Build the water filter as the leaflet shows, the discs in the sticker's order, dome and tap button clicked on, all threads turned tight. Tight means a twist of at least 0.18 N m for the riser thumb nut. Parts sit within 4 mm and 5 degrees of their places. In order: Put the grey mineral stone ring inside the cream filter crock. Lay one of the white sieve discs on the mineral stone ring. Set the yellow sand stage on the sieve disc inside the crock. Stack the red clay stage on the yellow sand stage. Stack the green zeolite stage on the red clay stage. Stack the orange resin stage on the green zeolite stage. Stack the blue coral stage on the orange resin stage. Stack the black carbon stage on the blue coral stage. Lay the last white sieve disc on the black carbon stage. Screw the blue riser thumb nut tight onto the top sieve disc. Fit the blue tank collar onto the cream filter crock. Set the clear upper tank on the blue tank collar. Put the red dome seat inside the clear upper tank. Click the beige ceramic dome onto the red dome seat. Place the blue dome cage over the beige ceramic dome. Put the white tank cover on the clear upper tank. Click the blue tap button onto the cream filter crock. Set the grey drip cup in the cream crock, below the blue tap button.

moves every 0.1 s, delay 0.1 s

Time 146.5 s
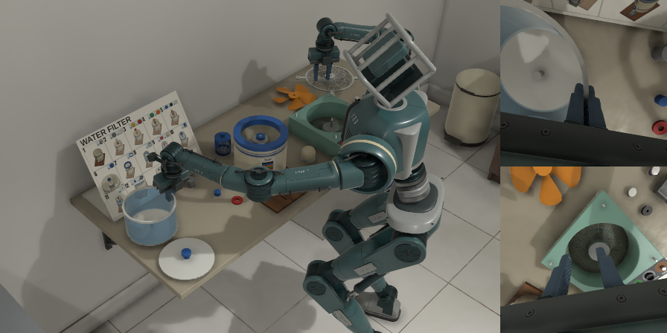C540 R570840799500600500598500517037e642804809 L436868657489598513576500565003e509812615

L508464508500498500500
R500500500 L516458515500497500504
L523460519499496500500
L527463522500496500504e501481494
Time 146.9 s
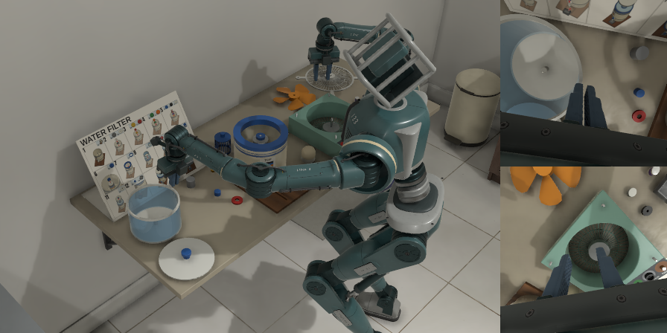C540 R570840799500600500598500517037e642804810 L442850663488598513573500568001e509805612

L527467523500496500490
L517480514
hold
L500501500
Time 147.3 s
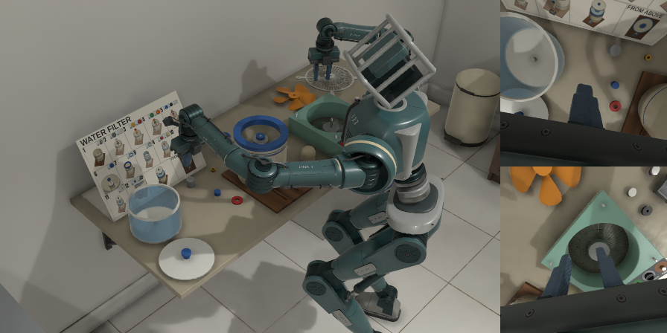C540 R570840799500600500598500517037e642805810 L449841669487598512571501571000e510800611

hold
L500500500500500500520
L493506497500498500500
L485513493500495500500
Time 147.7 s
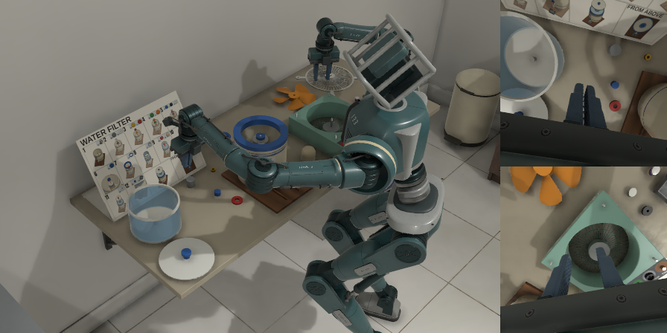C540 R570840799500600500598500517037e642805810 L448842669487598512570501571013e509801611

L477520489500491500500
L472523487500490500500
L475521488500491500500
L481516491500493500500
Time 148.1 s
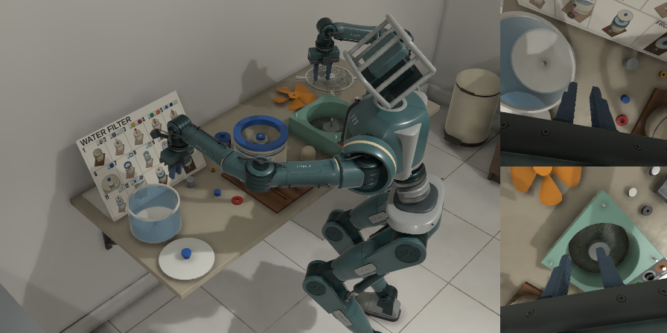C540 R570840799500600500598500517037e642805810 L438851664486599510560500580020e508804617

L490508494
hold
L499500500
hold
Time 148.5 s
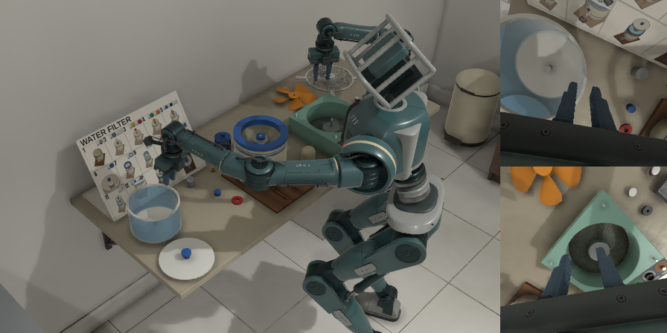C540 R570840799500600500598500517037e642805810 L435853662486599510557500582020e508805619

hold
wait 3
L501499501
hold
hold
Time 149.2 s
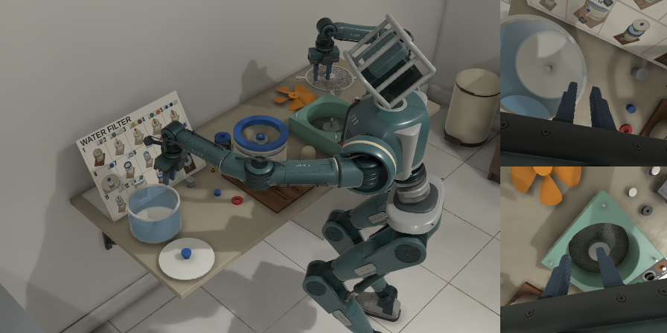C540 R570840799500600500598500517037e642805810 L435853663486599510557500582020e508805619

hold
L501511500501499500500
L502522499
L501529499
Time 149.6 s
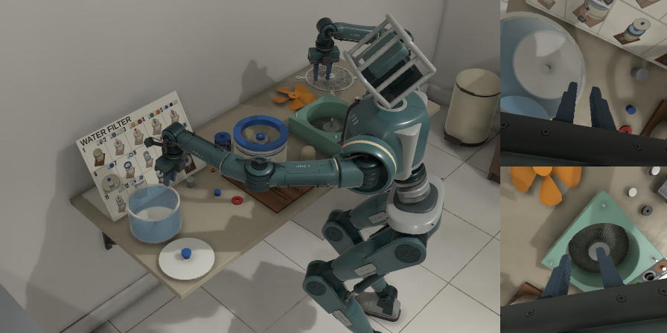C540 R570840799500600500598500517037e642805810 L436858663486598510557500582020e508808618

L500528500
L501523500
L500515500
L500507500
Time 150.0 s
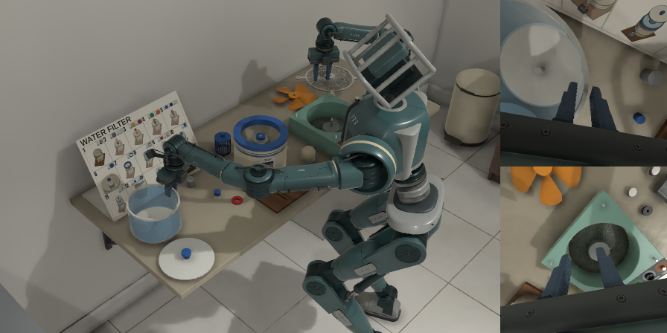C540 R570840799500600500598500517037e642805810 L436867663486598510557500582020e508812617

hold
L500500500
L500500500500500500494
hold
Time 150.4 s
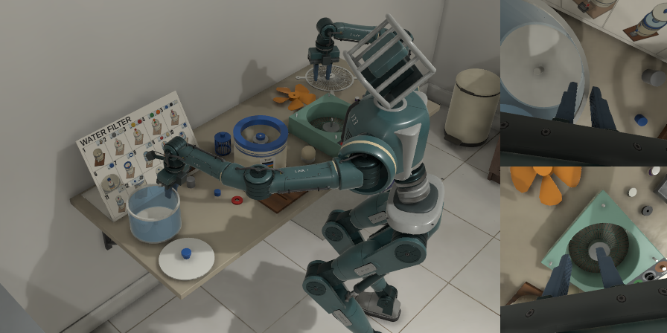C540 R570840799500600500598500517037e642805810 L436868663486598510557500582020e508813618

hold
L500500500500500500495
hold
L500500500500500500497
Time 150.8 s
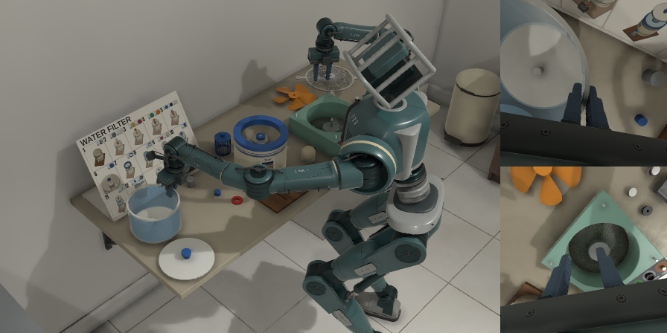C540 R570840799500600500598500517037e642805810 L436868663486598510557500582008e508813618

hold
hold
hold
hold
L500489500
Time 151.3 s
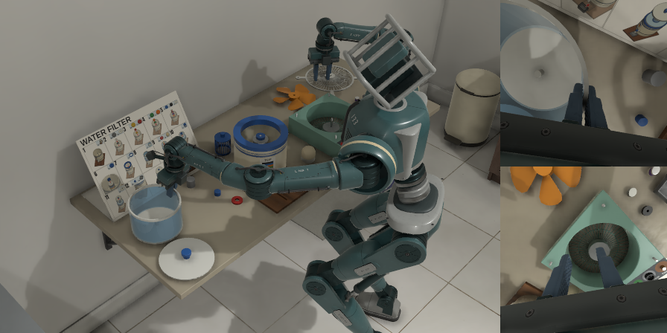C540 R570840799500600500598500517037e642805810 L436868663485598510557500582006e508813618

L502477501e499487498
L508465506e499481496
L515457511e500479494
L522457518e500480495
